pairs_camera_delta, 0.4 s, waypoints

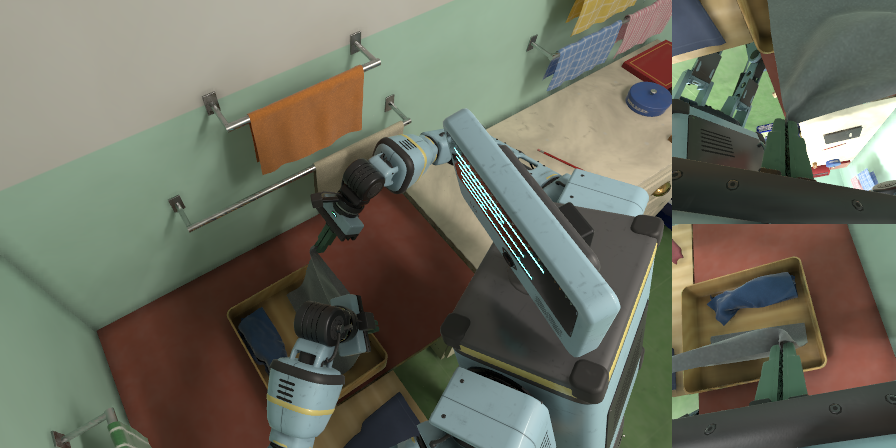R -37 54 1147, -47 72 51, -54 -69 49, 2. L 77 218 1013, 50 21 84, -17 -93 33, 2. Base. Camera 1220, -3 -55 -83

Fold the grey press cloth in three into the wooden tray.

R: position x=-26 y=+20 z=+4 grip=-2 | L: position x=-26 y=+21 z=+3 rotation rx=-1.2 ry=-1.3 rz=+0.0 grip=-2 | base forward=+0 left=+0 turn_left=+0.0
